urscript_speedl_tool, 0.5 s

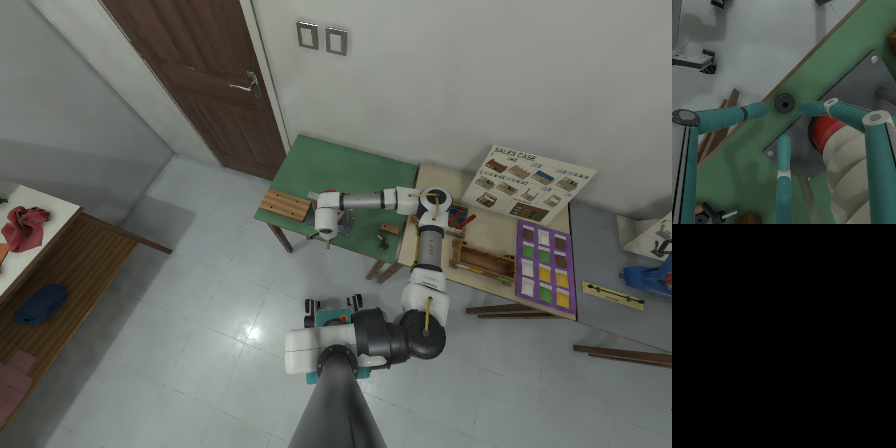R -33 1004 367, 1 99 17, 7 -17 98, 37, tips 0 -25 200, 22 12 199, -21 12 199. Base. Camera 1077, 0 92 39, 100 0 0

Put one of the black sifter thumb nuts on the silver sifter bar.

speedl(in_tool([0.000, 0.002, 0.098, 0.00, 0.00, 0.00]), a=5)
rq_move(197)
set_thumb([0.000, 0.000, 0.000])
set_index([0.000, 0.000, 0.000])
set_middle([0.000, 0.000, 0.000])
set_base([0.000, 0.000, 0.000])
